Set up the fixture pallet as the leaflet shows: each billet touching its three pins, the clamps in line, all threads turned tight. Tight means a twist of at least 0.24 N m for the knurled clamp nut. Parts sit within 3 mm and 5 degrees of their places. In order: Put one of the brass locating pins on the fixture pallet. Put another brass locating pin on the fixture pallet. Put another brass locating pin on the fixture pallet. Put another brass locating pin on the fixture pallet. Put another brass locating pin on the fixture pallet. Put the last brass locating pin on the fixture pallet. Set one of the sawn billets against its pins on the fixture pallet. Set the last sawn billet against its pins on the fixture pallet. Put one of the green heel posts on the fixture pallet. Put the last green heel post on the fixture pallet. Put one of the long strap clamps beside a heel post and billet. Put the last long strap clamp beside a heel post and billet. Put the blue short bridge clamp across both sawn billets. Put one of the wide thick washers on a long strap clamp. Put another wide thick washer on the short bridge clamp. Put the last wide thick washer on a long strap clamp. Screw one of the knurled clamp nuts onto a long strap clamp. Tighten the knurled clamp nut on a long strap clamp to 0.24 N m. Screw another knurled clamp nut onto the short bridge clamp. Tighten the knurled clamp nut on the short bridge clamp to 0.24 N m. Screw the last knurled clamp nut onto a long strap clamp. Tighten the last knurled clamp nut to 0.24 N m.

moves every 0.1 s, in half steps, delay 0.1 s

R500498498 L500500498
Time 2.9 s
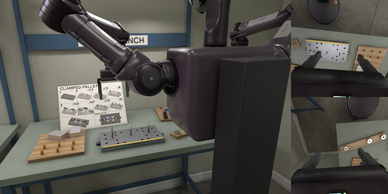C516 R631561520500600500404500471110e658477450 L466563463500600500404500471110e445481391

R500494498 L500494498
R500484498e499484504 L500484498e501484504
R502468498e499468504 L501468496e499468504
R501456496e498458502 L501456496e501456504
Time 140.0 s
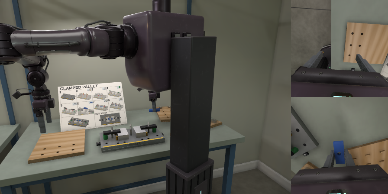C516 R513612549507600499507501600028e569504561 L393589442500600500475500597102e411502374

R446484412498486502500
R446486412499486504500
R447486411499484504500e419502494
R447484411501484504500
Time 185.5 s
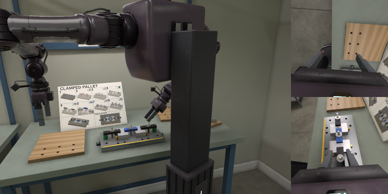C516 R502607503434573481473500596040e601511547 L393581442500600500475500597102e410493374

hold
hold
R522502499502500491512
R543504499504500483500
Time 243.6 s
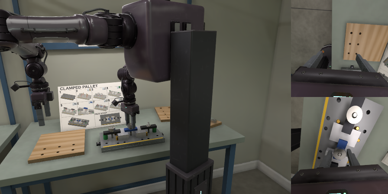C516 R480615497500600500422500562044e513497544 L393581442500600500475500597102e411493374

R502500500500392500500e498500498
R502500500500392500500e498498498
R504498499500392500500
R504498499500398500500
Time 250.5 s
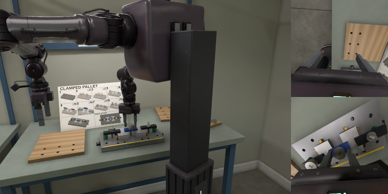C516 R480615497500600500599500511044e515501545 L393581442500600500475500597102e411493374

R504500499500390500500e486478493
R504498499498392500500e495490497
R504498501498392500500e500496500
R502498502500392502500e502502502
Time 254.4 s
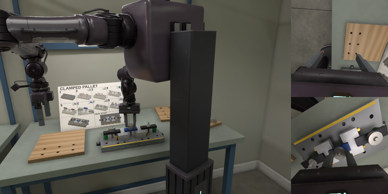C516 R480615497500600500404500528035e516501545 L393581442500600500475500597102e411493374

R504498499500608500500
R504498499500608500500
R504498499500608500500
R504498499500608500500
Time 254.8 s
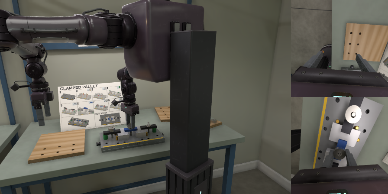C516 R480615497500600500455500589035e521510547 L393581442500600500475500597102e411493374

R504498499500610500500
R504498499500610500500
R504498499500608500500
R504498499500608500500
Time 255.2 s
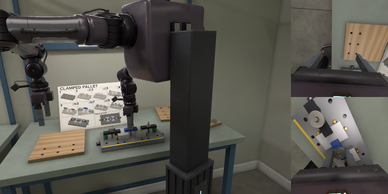C516 R480615497500600500536500593035e526518548 L393581442500600500475500597102e411493374

R504498499500608500500e511524495
R504498499500608500500e502506498
R504498499500608500500e500502498
R504498499500608500500e496498499
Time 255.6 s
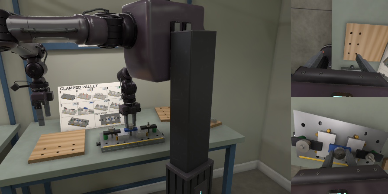C516 R480615497500600500593500536035e528521547 L393581442500600500475500597102e411493374

R504498501500608500500e494494501
R504498501500608500500e496498499
R504498501500608500500e498498498
R504498501500610500500e500500500
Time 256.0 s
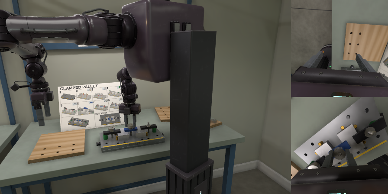C516 R480615497500600500590500456035e528520547 L393581442500600500475500597102e411493374

R504498501500610500500e498500500
R504498501500608500500e500502500
R506498499500608500500e498500498
R506498499500610500500e500500500
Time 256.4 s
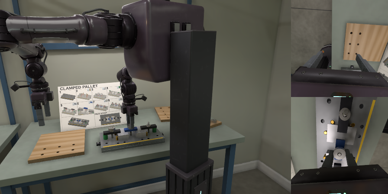C516 R480615497500600500528500404035e528521547 L393581442500600500475500597102e411493374

R506498499500608500500e498498500
R506498499500600500510e498498500
R506498499500562500500
R506498499500522500500
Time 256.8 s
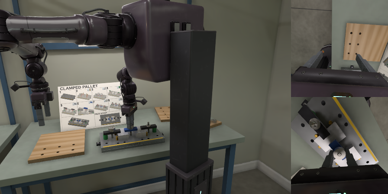C516 R480615497500600500462500408035e528521547 L393581442500600500475500597102e411493374

hold
hold
hold
R500500500500492500500
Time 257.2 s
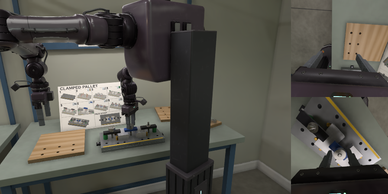C516 R480615497500600500460500408045e528521547 L393581442500600500475500597102e411493374

R500498500500454500500
R502498500500412500500
R504498499500394500500e478464503
R504498499500392500500
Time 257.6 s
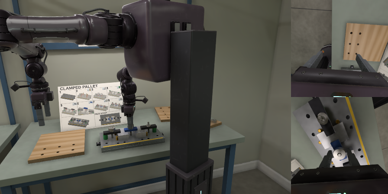C516 R480615497500600500514500401045e525517548 L393581442500600500475500597102e411493374

R502498500500390500500
R502500500500390500500e477466497
R502500500500392500500
R504498499500392500500
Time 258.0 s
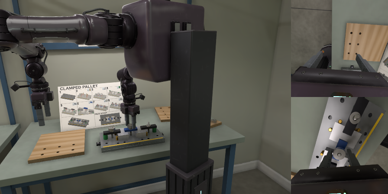C516 R480615497500600500583500444045e520509547 L393581442500600500475500597102e411493374

R504498499498392500500e475462491
R502498500498390500500
R502498502500390502500
R504498499500392502500
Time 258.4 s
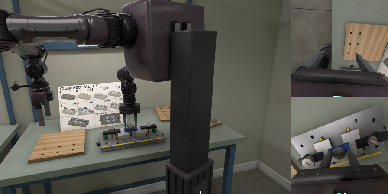C516 R480615497500600500597500524045e515501545 L393581442500600500475500597102e411493374

R504498499500392500500e486482491
R502498500500392500500e495494497
R502500502500392500500e498498498
R502500500500390500500e498500498
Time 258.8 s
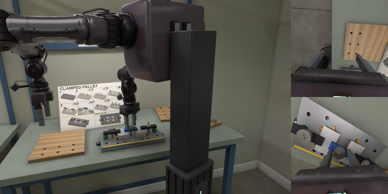C516 R480615497500600500549500587045e513498544 L393581442500600500475500597102e410493374

R502500500500390502500e500502500
R504498499500392502500e495496495
R504498499500392500500e498494500
R502498500500390500500e502504502
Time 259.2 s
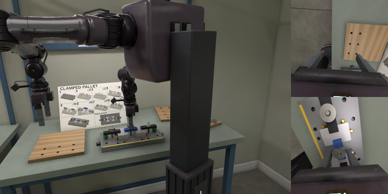C516 R480615497500600500468500595045e513498544 L393581442500600500475500597102e411493374

R502500500500392500500e497502497
R502500500500392500500e498496500
R502498500500390500500e500502500
R504498499500390500500e497500497
